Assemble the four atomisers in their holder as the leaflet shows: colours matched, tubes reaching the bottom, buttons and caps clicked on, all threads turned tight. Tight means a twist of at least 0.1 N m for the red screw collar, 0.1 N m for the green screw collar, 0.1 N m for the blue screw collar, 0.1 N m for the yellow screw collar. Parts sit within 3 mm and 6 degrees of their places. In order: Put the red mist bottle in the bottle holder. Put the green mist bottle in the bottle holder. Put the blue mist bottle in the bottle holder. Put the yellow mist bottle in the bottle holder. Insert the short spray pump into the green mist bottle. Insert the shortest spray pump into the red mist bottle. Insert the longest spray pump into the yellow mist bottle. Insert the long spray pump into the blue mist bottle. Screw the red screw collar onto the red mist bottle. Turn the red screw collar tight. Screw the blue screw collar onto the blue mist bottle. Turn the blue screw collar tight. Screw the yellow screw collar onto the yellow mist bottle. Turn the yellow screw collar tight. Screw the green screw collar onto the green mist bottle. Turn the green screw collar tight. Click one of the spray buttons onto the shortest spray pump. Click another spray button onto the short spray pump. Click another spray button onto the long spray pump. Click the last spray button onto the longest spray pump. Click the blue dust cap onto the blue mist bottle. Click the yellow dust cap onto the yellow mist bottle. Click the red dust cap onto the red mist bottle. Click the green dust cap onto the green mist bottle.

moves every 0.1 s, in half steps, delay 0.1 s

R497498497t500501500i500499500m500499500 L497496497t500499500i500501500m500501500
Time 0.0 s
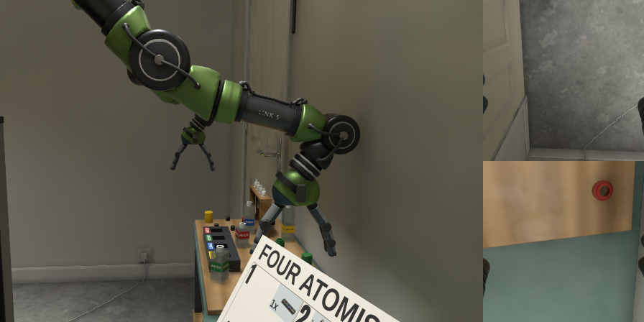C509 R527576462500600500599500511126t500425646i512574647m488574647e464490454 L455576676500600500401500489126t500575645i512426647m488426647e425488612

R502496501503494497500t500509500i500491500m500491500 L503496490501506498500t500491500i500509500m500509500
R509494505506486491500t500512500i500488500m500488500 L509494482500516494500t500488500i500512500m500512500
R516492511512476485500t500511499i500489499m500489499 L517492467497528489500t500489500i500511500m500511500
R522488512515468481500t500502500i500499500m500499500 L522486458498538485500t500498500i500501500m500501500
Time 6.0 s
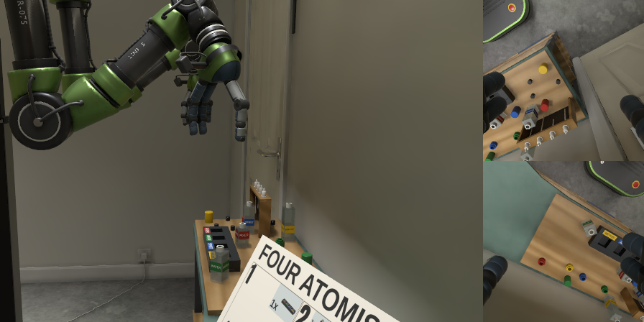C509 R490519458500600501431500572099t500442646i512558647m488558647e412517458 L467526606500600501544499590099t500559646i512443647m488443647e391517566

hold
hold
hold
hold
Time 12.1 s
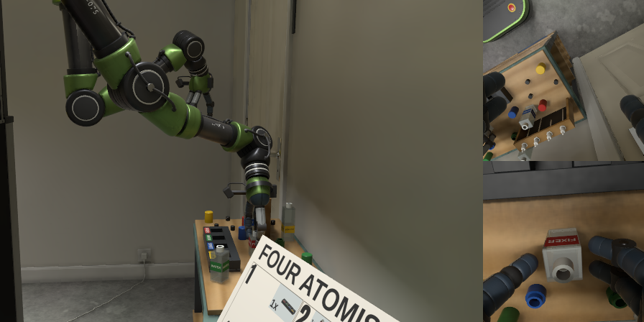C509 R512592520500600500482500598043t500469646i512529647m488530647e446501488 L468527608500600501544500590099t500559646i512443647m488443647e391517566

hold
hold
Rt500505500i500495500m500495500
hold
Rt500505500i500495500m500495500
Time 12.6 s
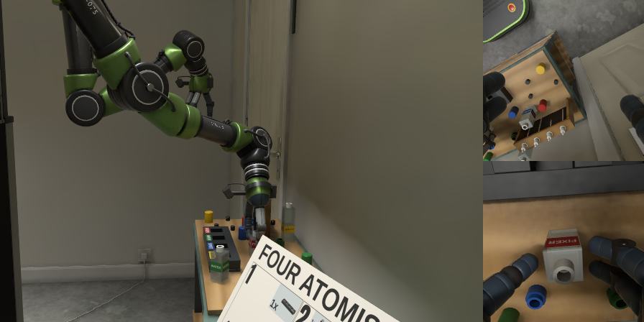C509 R511592520500600500482500598041t500470646i512529647m488529647e446501488 L468527608500600501544500590099t500559646i512443647m488443647e391517566

Rt500505500i500495500m500495500
Rt500504499i500497499m500497499
Rt500503500i500497500m500497500
R498496499t500504499i500497499m500497499
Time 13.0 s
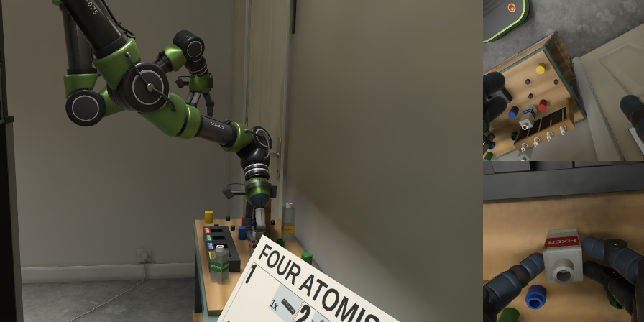C509 R511592520500600500482500598029t500477645i512522646m488522646e446501488 L468527608500600501544500590099t500559646i512443647m488443647e391517566

R497480501t500507498i500494499m500494499
R492460506t500509497i500493498m500493498
R477448520500502500500t500507497m500494498
R457446536t500506498
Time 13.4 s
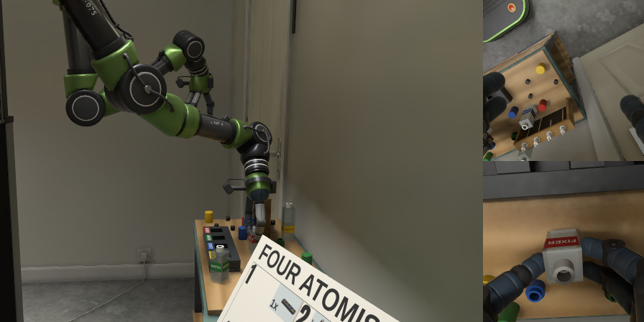C509 R511588521500600500482500598026t500478645i512521646m488521646e445502488 L468527608500600500544500590099t500559646i512443647m488443647e391517566

R436450559500502500500i500495499m500495499
R423458574500502500500i500494499
R416464582500504500500t500507499m500494499
R417470580i500494498
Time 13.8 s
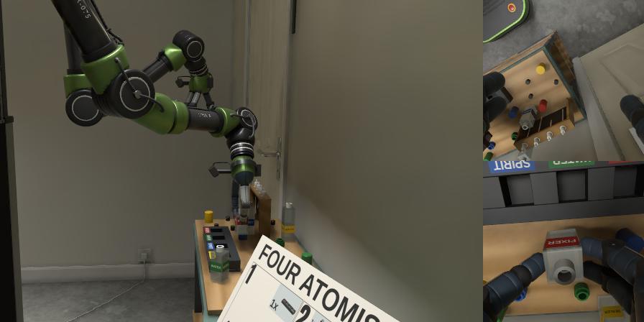C509 R502581530500600500483500599026t500478645i512521647m488521647e438505488 L468527608500600501544500590099t500559646i512443647m488443647e391517566

R421482573t500506498
R433498562t500505499i500496499m500496499
R455518542502502501500t500503499i500497499m500497499
R474532521
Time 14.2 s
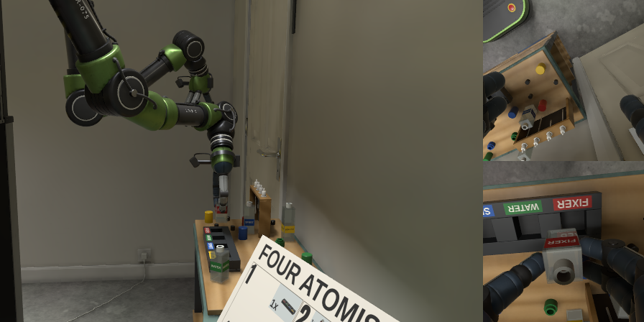C509 R488578544501600500485500599026t500478645i512521647m488521647e434505493 L468527608500600500544500590099t500559646i512443647m488443647e391517566

R489528507t500502499i500498499m500498499
hold
Rt500503499
Rt500506499i500496499m500496499
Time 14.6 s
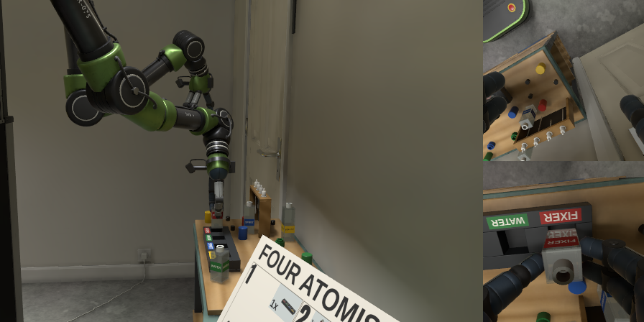C509 R486582546501600500486500599027t500477645i512521646m488521646e434503495 L468527608500600501544500590099t500559646i512443647m488443647e391517566

Rt500507498i500494498m500494498
Rt500507498
R499500496
R499504496499500502500t500506499i500495499m500495499
R499508496
R501510498
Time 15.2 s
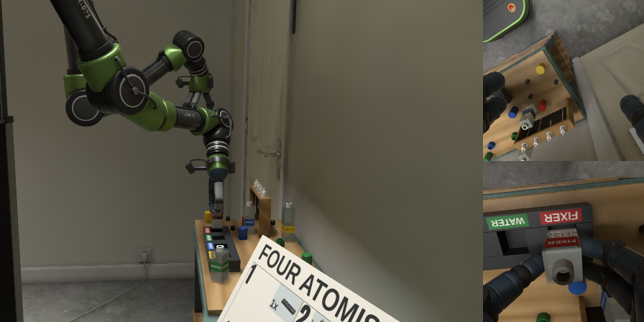C509 R486582546500600500486500599026t500478645i512521646m488521646e434503495 L468527608500600500544500590099t500559646i512443647m488443647e391517566

R499512497t500505498i500496499m500496499
R499512497t500504499
R499512497t500503499i500497499m500497499
R499512497
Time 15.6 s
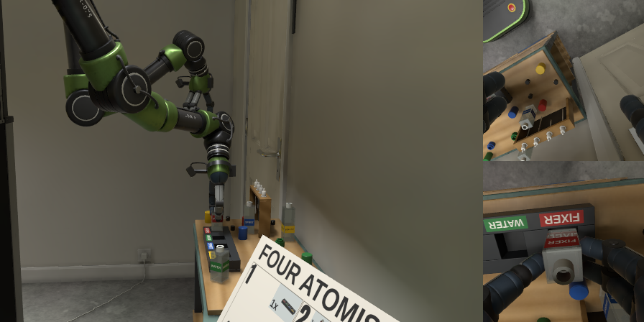C509 R486585546499600500486500599026t500478645i512521646m488521646e435503496 L468527608500600500544500590099t500559646i512443647m488443647e391517566

R499512497
R499512497
R499512497t500504499
R497512497m500496499
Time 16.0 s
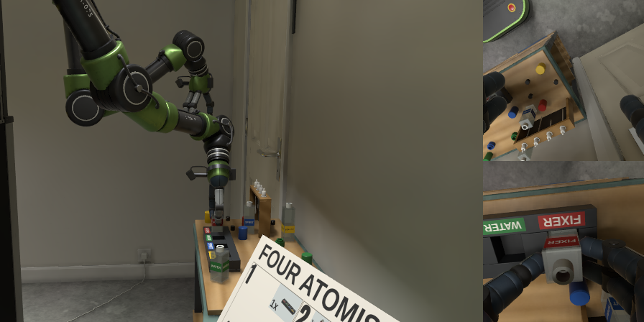C509 R486587546500600500486500599027t500478645i512521646m488521646e435502497 L468527608500600501544500590099t500559646i512443647m488443647e391517566

R497514497
R499514497
R499512497
hold
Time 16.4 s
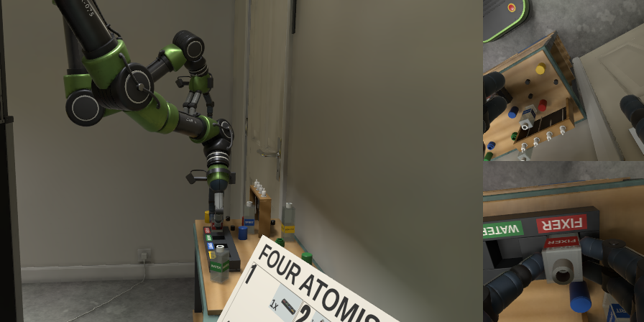C509 R486589546500600500486500599027t500478645i512521646m488521646e436501498 L468527608500600500544500590099t500559646i512443647m488443647e391517566

hold
R499502497
hold
R499498497
Rt500505498i500496499
hold
Rt500505499
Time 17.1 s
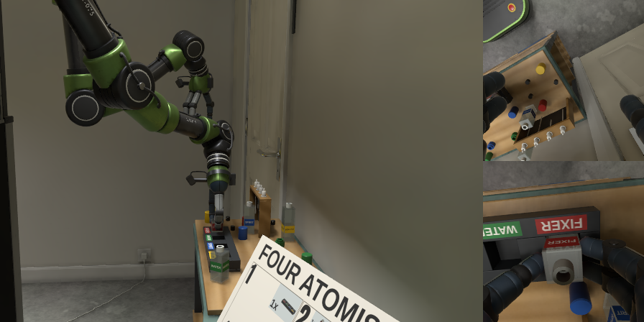C509 R486590546500600500486500599026t500478645i512521646m488521646e436501499 L468527608500600500544500590099t500559646i512443647m488443647e391517566

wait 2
Rt500503499i500497499m500497499
Rt500501500i500499500m500499500
Rt500499500i500501500m500501500
Rt500498500i500502500m500502500
Rt500496500i500504500m500504500
Rt500495500i500505500m500505500
Rt500494500i500506500m500506500
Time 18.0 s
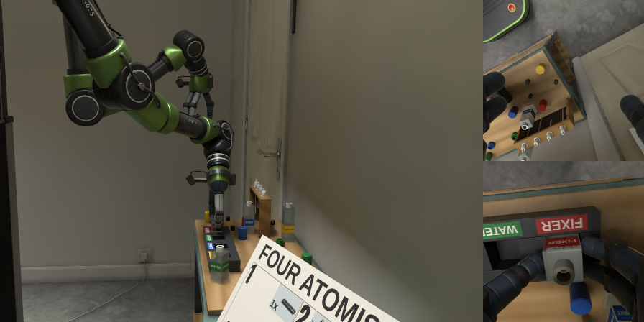C509 R486590546500600500486500599031t500475645i512524646m488524646e436501498 L468527608500600500544500590099t500559646i512443647m488443647e391517566

hold
Rt500497500
hold
R498494499
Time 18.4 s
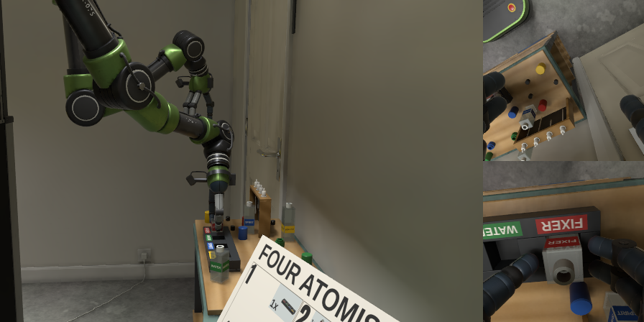C509 R486590546500600500486500599043t500469645i512529646m488529647e436501498 L468527608500600500544500590099t500559646i512443647m488443647e391517566

R498476499
R499452496500498500500
R499428483500490500500
R501420465500480500500
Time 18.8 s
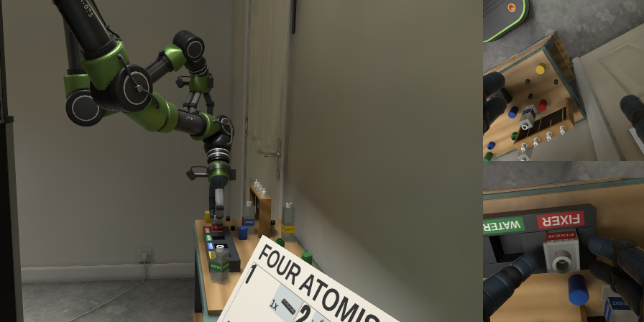C509 R486585546500600500485500599043t500469645i512530646m488530647e435502497 L468527608500600500544500590099t500559646i512443647m488443647e391517566

R502432435500468500500
R505450409500460500500
R505470388500456500500
R506480380500454500500
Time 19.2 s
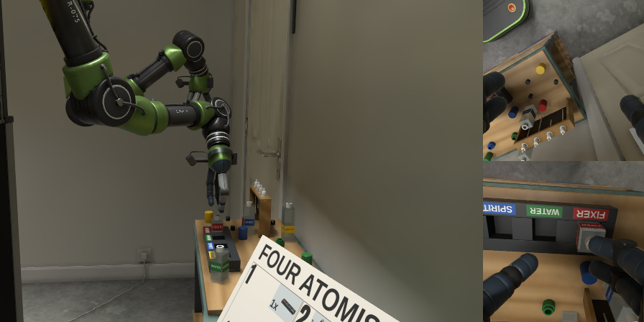C509 R487574535499600501467499594043t500469645i512530646m488530647e429509486 L468527608500600500544500590099t500559646i512443647m488443647e391517566

R506486378498454499500
R506486380499454497500
R506488380499454497500
R507488382499454497500
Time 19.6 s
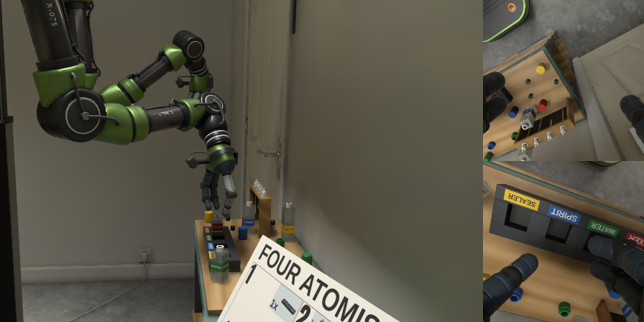C509 R488572517499600501445499584043t500469645i512530646m488530647e418515470 L468527608500600500544500590099t500559646i512443647m488443647e391517566

R507488382498454499500
R506490384499454497500
R505500390499456497500
R505512403499460497500
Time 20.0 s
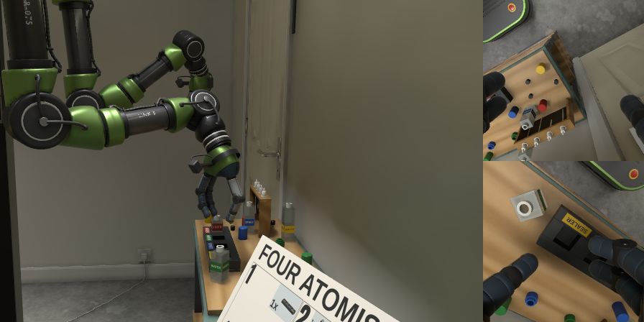C509 R490570494499600501422499563043t500469645i512530646m488530647e407517457 L468527608500600500544500590099t500559646i512443647m488443647e391517566

R502528431499468497500
R500538462501478498500
R499530485500488500500
R499516496
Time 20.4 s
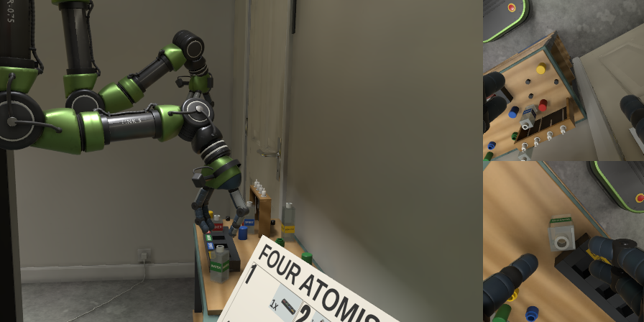C509 R491575483500600501412499548043t500469645i512530646m488530647e398517453 L468527608500600501544500590099t500559646i512443647m488443647e391517566

hold
hold
hold
R498510499499500497500
R498522499
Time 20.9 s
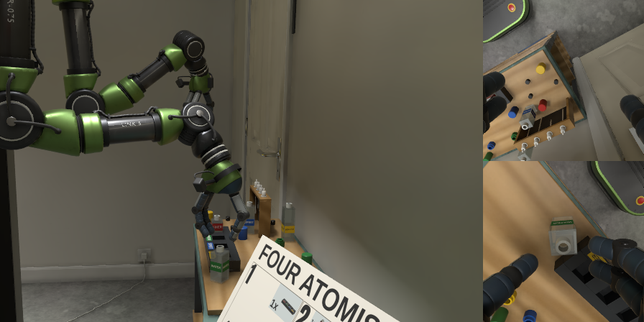C509 R491576483500600500411499546043t500469645i512530646m488530647e398517453 L468527608500600501544500590099t500559646i512443647m488443647e391517566

R498536499
R499540502
R499540502
R500536500
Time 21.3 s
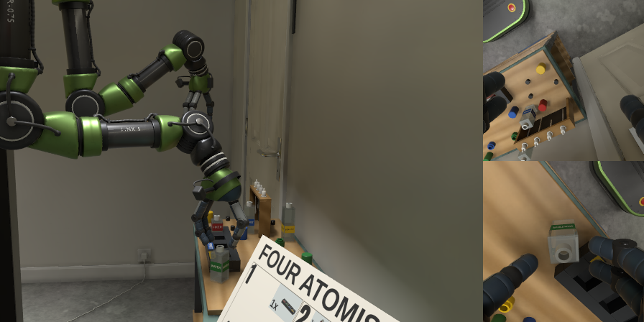C509 R491580483500600500411500546043t500469645i512530646m488530647e398517453 L468527608500600501544500590099t500559646i512443647m488443647e391517566

R498532499
R498526499
R498516499
hold
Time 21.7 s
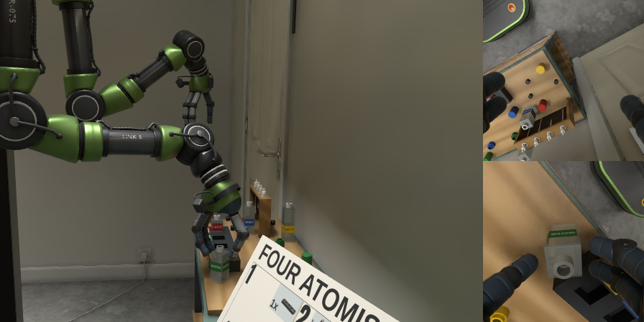C509 R491587483500600500411500546043t500469645i512530646m488530647e399517453 L468527608500600501544500590099t500559646i512443647m488443647e391517566

hold
hold
Rt500504500i500496500m500496500
Rt500505500m500495500
Rt500505500i500496500m500495500
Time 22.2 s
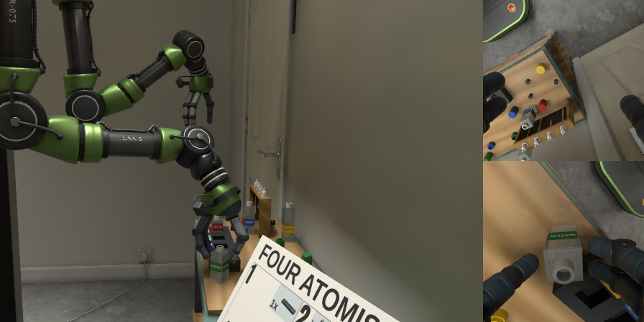C509 R491588483500600500411501546040t500471645i512528646m488528646e399517453 L468527608500600501544500590099t500559646i512443647m488443647e391517566

Rt500505500i500496500m500495500
Rt500504500i500496500m500496500
Rt500501500i500499500m500499500
Rt500504499i500497500m500497500
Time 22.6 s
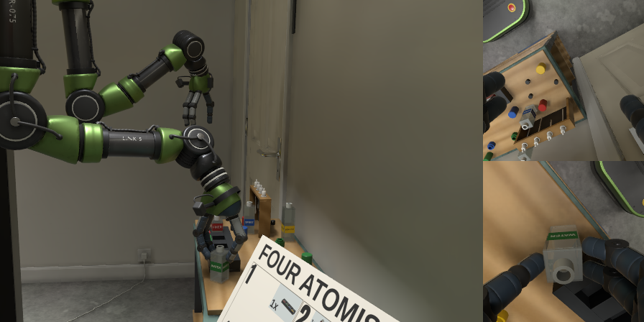C509 R491588483500600500411501546029t500477645i512523646m488523647e399517453 L468527608500600501544500590099t500559646i512443647m488443647e391517566

Rt500509497i500494498m500493498
R498496499t500513496i500491498m500490497
R498478499500496500500t500510497
R497456501500490500500
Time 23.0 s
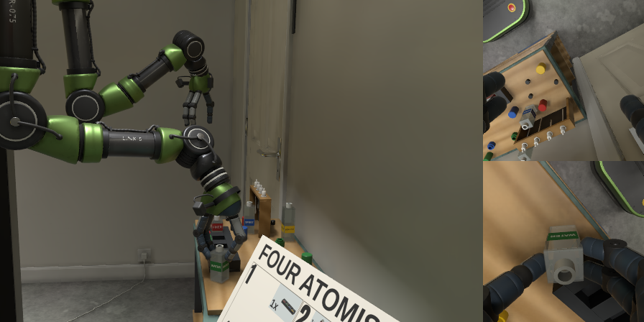C509 R491588483500600500411500546025t500479645i512522646m488521646e399517453 L468527608500600501544500590099t500559646i512443647m488443647e391517566

R498430508500482500500t500508498i500493498m500492498
R497414522500474500500t500507498i500494498m500493498
R493420554500466500500t500506498
R491440585500462500500i500495499m500494499
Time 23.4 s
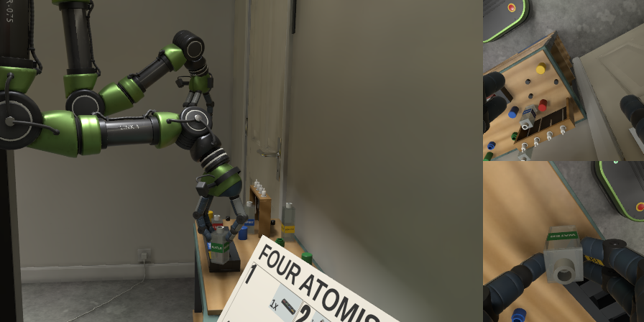C509 R491576486501600500407501536026t500479645i512522646m488521646e398517452 L468527608500600501544500590099t500559646i512443647m488443647e391517566

R491472611500460500500
R491500623500460500500
R490520627500460500500t500505499
R491528625500460500500i500495499m500495498
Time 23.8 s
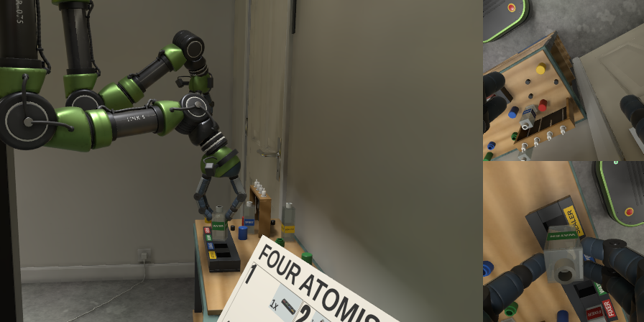C509 R489572504501600499401501513026t500479645i512522646m488521647e402517454 L468527608500600501544499590099t500559646i512443647m488443647e391517566

R490526615502462501500i500496499
R492524603502468501500t500505499
R492520584502474501500t500504499i500497499m500496499
R493514565502482501500
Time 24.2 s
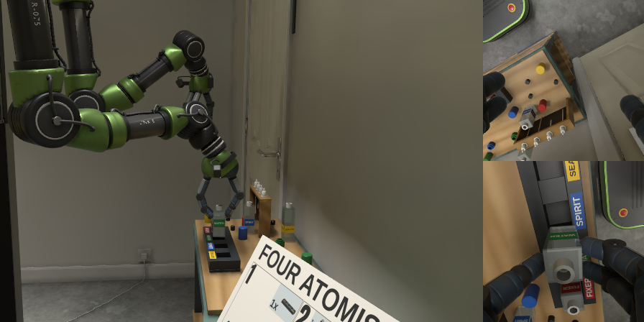C509 R488577524501600499400501491026t500478645i512522646m488521646e409517460 L468527608500600501544499590099t500559646i512443647m488443647e391517566

R496508539502490501500
hold
hold
hold
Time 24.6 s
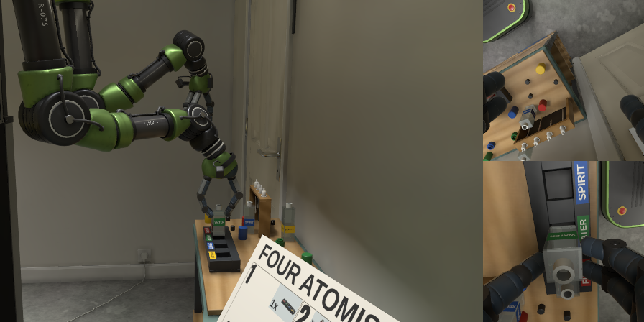C509 R488578531500600499401500485026t500478645i512522646m488521646e412516464 L468527608500600501544500590099t500559646i512443647m488443647e391517566

hold
R498500499500498500500
R500504500
R500508500497496501500
R500510500
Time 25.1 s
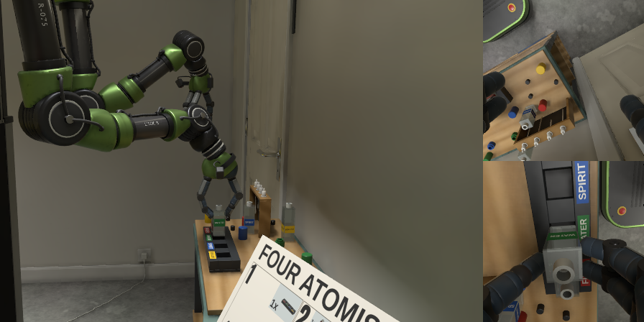C509 R488579531500600500401500485026t500478645i512522646m488521646e412516464 L468527608500600501544500590099t500559646i512443647m488443647e391517566

R498512499
R498512499
R499514497
R499514497
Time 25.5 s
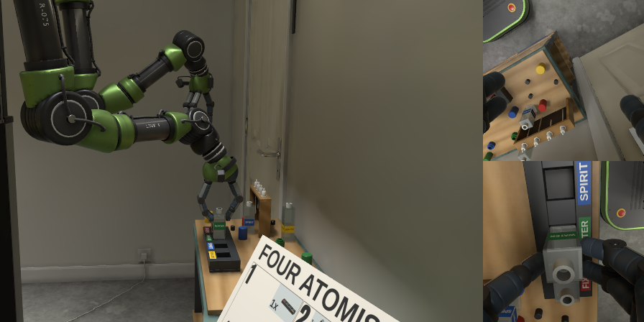C509 R488581531500600498401500483026t500478645i512522646m488521646e413516465 L468527608500600501544500590099t500559646i512443647m488443647e391517566

R499514497
R498512499
R498512499
R498512499
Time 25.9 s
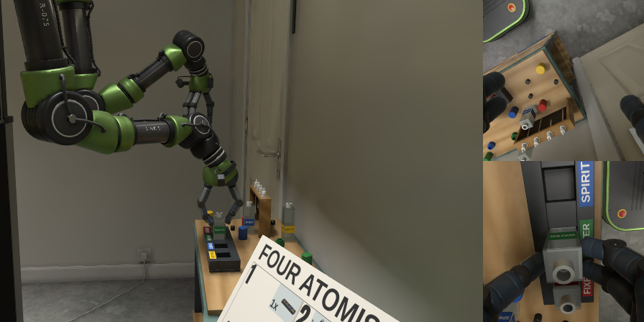C509 R488584531500600498401500483026t500478645i512522646m488521646e413516465 L468527608500600501544500590099t500559646i512443647m488443647e391517566

R498512499
R498514499
R498512499
R499508497
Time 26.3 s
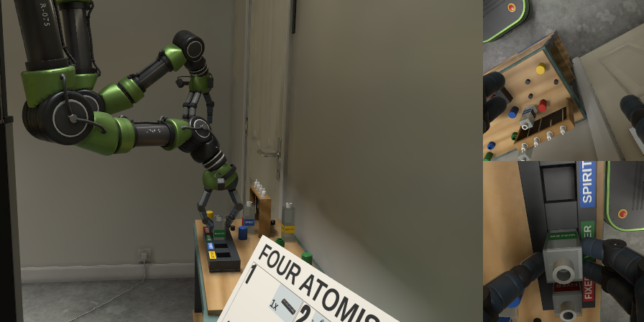C509 R488586531500600498401499483026t500478645i512522646m488521646e414516466 L468527608500600501544500590099t500559646i512443647m488443647e391517566

hold
R499498497
hold
hold
hold
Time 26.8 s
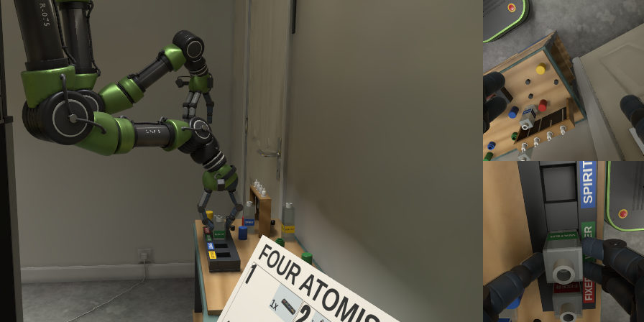C509 R488586531500600498401500483026t500478645i512522646m488521646e414516466 L468527608500600501544500590099t500559646i512443647m488443647e391517566

hold
hold
Rt500502499i500498499m500498499 Lt500492500i500508500m500508500
Rt500501500i500500501m500500501 Lt500489500i500512500m500512500
Rt500499500i500502500m500502500 Lt500489500i500512500m500512500
